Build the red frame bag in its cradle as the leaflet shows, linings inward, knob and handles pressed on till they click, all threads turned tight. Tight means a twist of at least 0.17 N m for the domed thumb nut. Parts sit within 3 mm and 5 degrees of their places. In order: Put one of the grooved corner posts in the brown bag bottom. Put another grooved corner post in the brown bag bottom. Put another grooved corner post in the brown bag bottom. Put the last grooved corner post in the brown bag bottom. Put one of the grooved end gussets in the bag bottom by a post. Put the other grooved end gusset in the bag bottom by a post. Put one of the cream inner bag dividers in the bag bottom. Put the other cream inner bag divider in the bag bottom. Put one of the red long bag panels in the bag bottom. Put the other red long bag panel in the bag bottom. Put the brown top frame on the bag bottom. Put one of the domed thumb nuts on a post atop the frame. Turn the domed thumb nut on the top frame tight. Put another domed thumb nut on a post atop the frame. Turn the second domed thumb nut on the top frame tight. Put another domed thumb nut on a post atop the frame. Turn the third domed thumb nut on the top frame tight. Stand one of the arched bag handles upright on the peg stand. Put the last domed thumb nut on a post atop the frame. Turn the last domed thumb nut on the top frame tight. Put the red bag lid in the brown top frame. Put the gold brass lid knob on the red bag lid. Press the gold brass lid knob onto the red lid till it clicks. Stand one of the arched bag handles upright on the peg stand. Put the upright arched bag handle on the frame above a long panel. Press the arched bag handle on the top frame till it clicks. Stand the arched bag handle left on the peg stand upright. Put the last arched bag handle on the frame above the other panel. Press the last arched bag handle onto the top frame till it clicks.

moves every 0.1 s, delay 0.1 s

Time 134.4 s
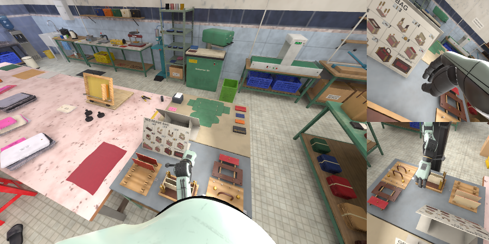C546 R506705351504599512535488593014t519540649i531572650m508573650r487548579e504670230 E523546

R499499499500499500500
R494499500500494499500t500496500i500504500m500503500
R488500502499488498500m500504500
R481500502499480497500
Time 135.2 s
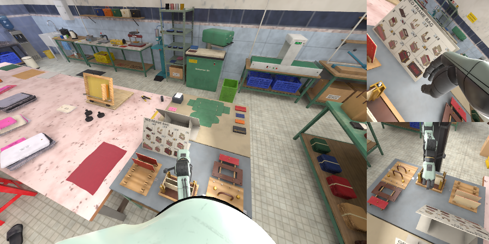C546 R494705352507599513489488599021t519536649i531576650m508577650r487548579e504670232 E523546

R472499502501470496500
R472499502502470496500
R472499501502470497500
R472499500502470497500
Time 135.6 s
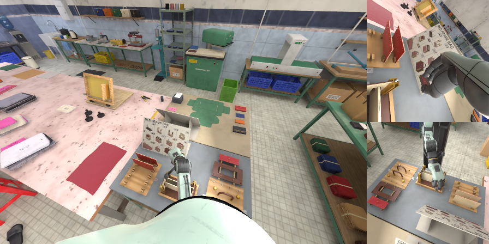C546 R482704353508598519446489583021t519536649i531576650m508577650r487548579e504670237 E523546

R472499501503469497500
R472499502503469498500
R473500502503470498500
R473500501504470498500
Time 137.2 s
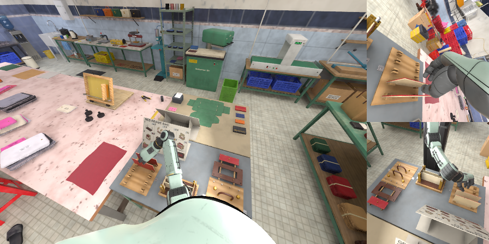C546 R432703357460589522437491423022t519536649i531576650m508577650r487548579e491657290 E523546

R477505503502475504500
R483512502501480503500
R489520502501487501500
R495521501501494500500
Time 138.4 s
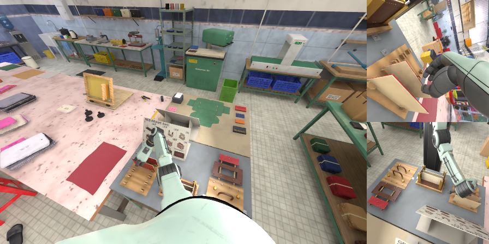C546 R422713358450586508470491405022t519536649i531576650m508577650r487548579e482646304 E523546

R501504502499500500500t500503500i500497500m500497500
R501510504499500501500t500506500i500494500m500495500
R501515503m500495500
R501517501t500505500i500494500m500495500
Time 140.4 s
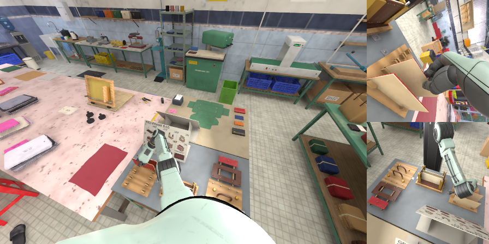C546 R422720359449586507470490405000t519546648i531564650m508565649r487549570e481642309 E523546

hold
R500493499
R500481500t502514495r499502499
R501473499500501500500
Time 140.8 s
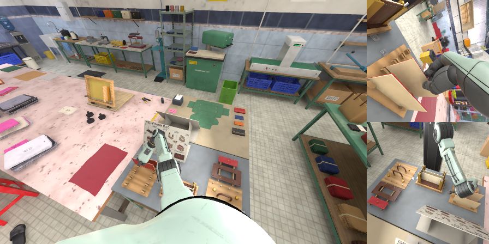C546 R422717358449586507470490405000t519546648i531564650m508565649r487551568e482644307 E523546

R503469498500504500500
R505468497500506500500
R506469497500507500500
R509475495500511501500
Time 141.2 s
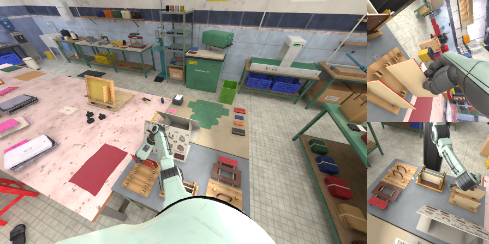C546 R424703358451586512463491408000t519546648i531564650m508565649r486552567e485651300 E523546

R513480493499515501500
R514482492499517501500
R516485491500520501500
R519490490500524501500
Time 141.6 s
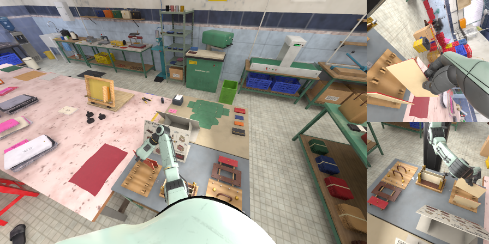C546 R430694355455586524440491421000t519546648i531564650m508565649r486552567e492660286 E523546

R520493489500527501500
R522495488500529500500
R522496487500530500500
R522496488501531501500
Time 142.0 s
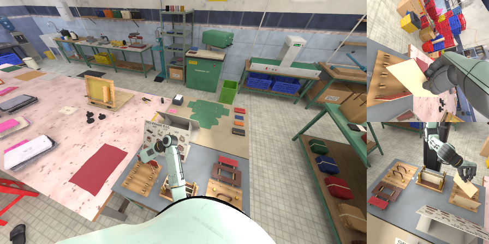C546 R440692350469586541412491454000t519546648i531564650m508565649r486552567e499668265 E523546

R522495489501530501500
R522495488501530500500
R522496489501530499500
R522496489501530500500
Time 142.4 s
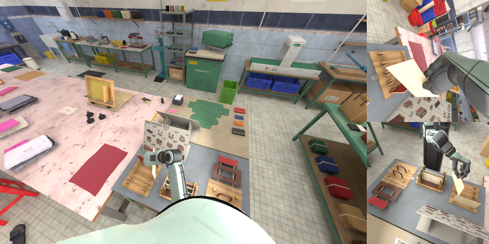C546 R451690346491586551400491499000t519546648i531564650m508565649r486552567e503670243 E523546

R522496490501531500500
R521496490501531499500
R521496491501530499500
R520496492501528499500
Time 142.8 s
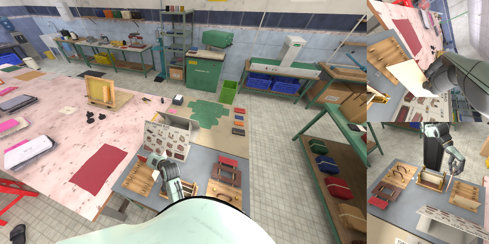C546 R462688342515585550411490544000t519546648i531564650m508565649r486552567e508669227 E523546

R520496492501527499500
R520496492501528499500
R520497493500528499500
R521496493500529499500
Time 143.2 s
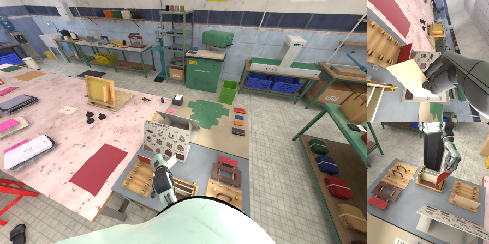C546 R472686337534585540437490577000t519546648i531564650m508565649r486552567e513668224 E523546

R521496493500530498500
R522496493500531498500
R523496493500531498500
R523496493499531498500
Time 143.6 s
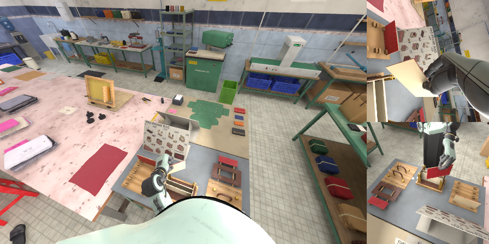C546 R483684333549585521478489597000t519546648i531564650m508565649r486552567e513669229 E523546

R523497493499531498500
R522501494499530498500
R520507495499527499500
R514515496499518499500
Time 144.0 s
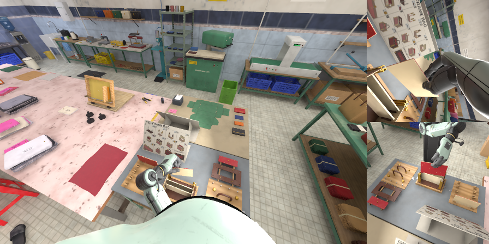C546 R493684329553585497521490597000t519546648i531564650m508565649r486552567e507670237 E523546

R507521498498509498500
R503520499499504499500
R500514499
R499507499
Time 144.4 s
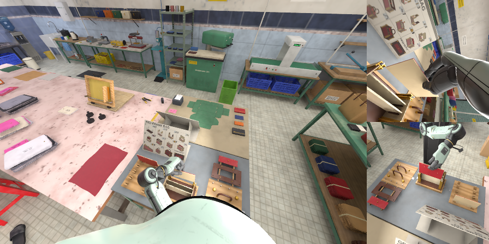C546 R495692328553584492530490595000t519546648i531564650m508565649r486552567e507670237 E523546

hold
R500500500
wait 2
Ri498491497m500495498
hold
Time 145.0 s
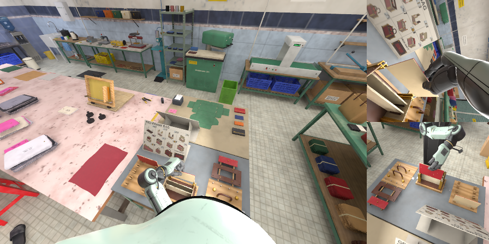C546 R494693328553584492530490595000t519546648i531564650m508565649r486552567e507670237 E523546

hold
R500500500
R500501501500501500500
R501501501500502500500
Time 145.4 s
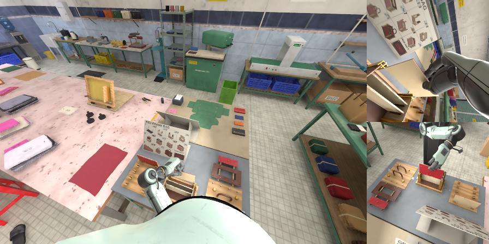C546 R494693329553584492530490595000t519546648i531564650m508566650r486552567e507670237 E523546

R501501501
R500501500500501501500
R500501500
R500500500501501500500
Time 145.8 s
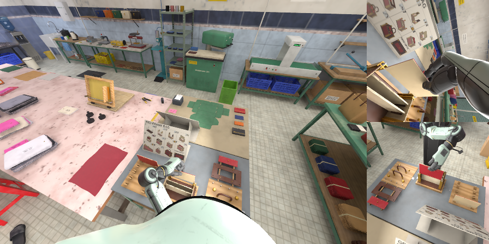C546 R495694329552585491532491594000t519546648i531564650m508566650r486552567e507670237 E523546

R500500500
R500500500500500500500
hold
hold
R500500500501501500500t503515495
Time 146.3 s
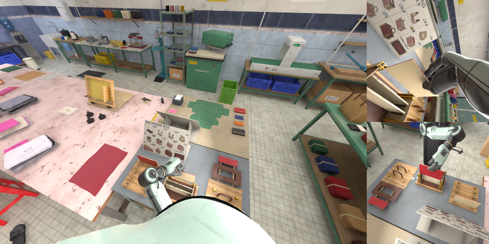C546 R495694329552585491532490594000t519546648i531564650m508566650r486552567e507670237 E523546

hold
R499499500501501500500
R499499500501502500500
hold
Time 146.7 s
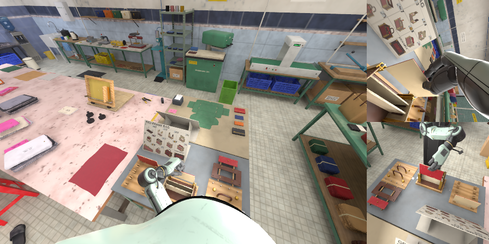C546 R495694329552585491535488593000t519546648i531564650m508566650r486552567e507670238 E523546

R500500500
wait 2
R501500500501499500500
R501501500501499499500
R500504499
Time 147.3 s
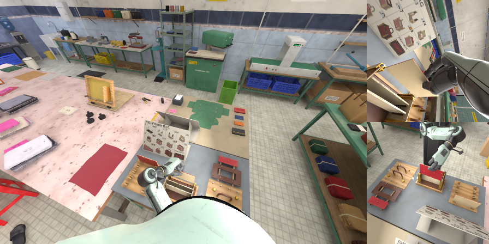C546 R495694329552585492534487593000t519546648i531564650m508566650r486552567e507670237 E523546

R499506500
R499505500
R498504501
R499505500501500501500
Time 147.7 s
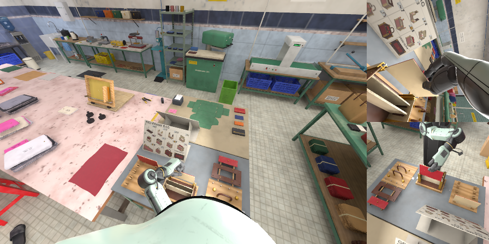C546 R494696329553584492534487593000t519546648i531564650m508566650r486552567e507670237 E523546

R501506500
R501504499500500501500
hold
hold
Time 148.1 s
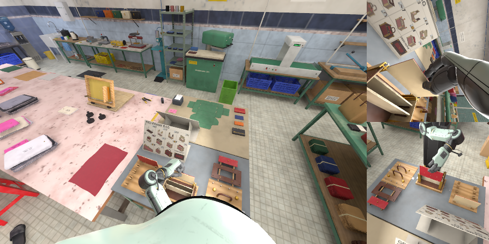C546 R494698329552585493534487593000t519546648i531564650m508566650r486552567e508670236 E523546

hold
R502509500501500501500
R503519499501500502500
R503526499
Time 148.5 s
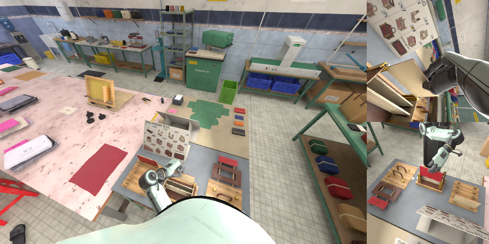C546 R495701329551586493534487593000t519546648i531564650m508566650r486552567e509670234 E523546

R502529499500500501500
R500531500
R499531500
R500526500
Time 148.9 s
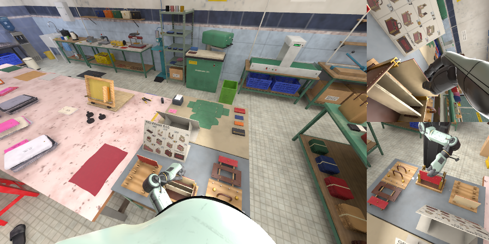C546 R495714329550586493535487593000t519546648i531564650m508566650r486552567e510670233 E523546

R500519500501499501500
R500514500
R500509500
R500504500
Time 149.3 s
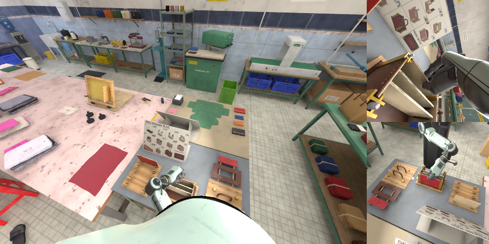C546 R495722329550587494534487593000t519546648i531564650m508566650r486552567e510670233 E523546

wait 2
R500501500t502508498i499496498m499497499
R500502500t499500500i500499500m500499500
R500501500t500499500i500501500m500501500
R500500500
Rt501499500i500501500m500502500
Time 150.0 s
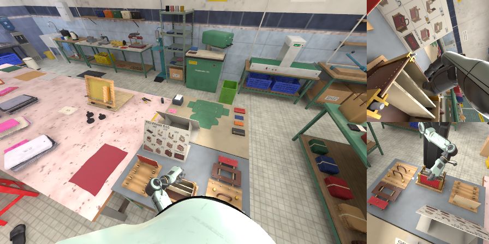C546 R495723329550587494534487593003t519544649i531565651m508567650r486552567e510670233 E523546

R500499500i500501500
Rt501495500i500506500m500505500r500500501
Rt500495500i500508499r500498505
Rt500496500i500506500r500499506
Rt500499500i500503500r500499506
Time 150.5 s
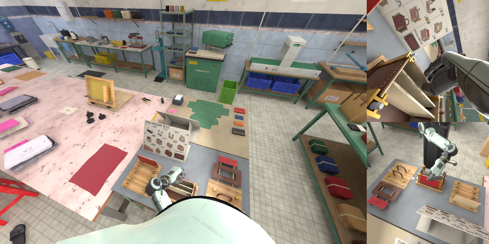C546 R495723329550587494534487593013t519539649i531571650m508572650r486551570e510670233 E523546

R500498500i500501500m500502500r501499506
R500490500t500497500i500504500m500505500r501499505
R500481500r501498505
R497474502i500503500r500499503
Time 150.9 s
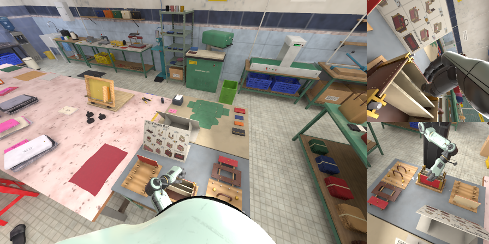C546 R495720329549587494534487593018t519538649i531575650m508575650r487550577e510670232 E523546

R491472505
R476478514500500502500
R460485524501499504500
R452492529501499504500
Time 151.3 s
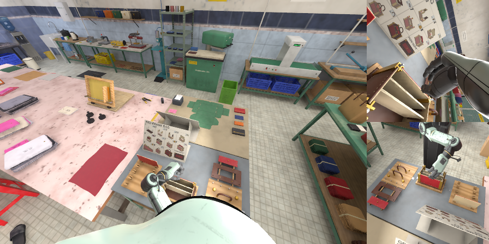C546 R487709333547588495534487593022t519536649i531576650m508577650r487549580e504670241 E523546

R450497530501499505500
R450500530501499505500
R451501529501499506500
R451501529501499506500
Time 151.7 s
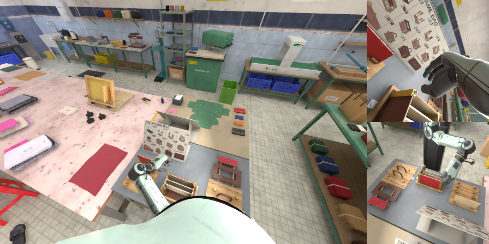C546 R465708347542591497534488593022t519536649i531576650m508577650r487549580e490668256 E523546

R450501530501498506500
R449501530501498506500
R450502529502499506500
R452506528502499506500
